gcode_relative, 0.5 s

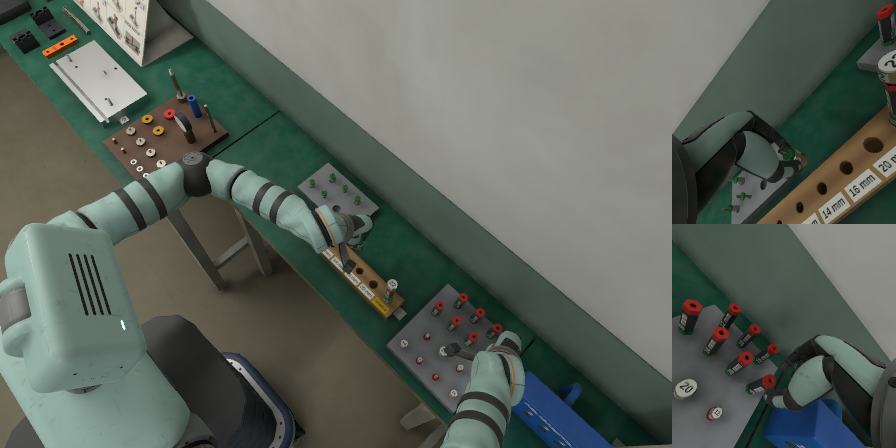R 601 -404 902, 0 0 -100, 100 0 0, 19, tips 13 17 104, 13 61 105, 5 37 63. L 583 -42 892, 0 0 -100, -100 1 0, 8, tips 13 -24 104, 13 -52 105, 5 -38 52. Base. Camera 245 -327 1836, 31 33 -89, 72 -69 0

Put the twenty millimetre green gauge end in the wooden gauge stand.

T2 G91 G1 X-28.9 Y-75.0 Z-23.8 A0.0 B0.0 C0.0 S0.0
